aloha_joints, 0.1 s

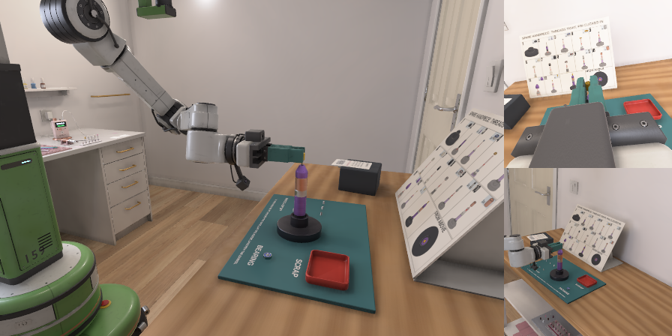R joints -80 47 111 125 37 -50 -77, 867 6 187, 100 0 0, 0 -100 0, 8. Torso joints 482. Base. Camera 965 -584 340, -31 90 -29, 95 32 0
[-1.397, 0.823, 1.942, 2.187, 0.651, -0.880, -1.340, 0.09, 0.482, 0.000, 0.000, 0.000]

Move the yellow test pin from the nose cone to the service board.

[-1.385, 0.845, 1.908, 2.220, 0.601, -0.902, -1.310, 0.00, 0.482, 0.000, 0.000, 0.000]
